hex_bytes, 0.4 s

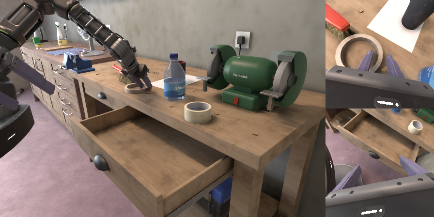R -322 169 504, 39 75 53, 92 -36 -17, 110. L -98 325 1057, 30 77 57, 89 0 -46, 38. Camera 1235, -2 39 92, 100 4 0

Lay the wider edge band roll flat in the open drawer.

8008008008008008000007EF80084A800800800A6B
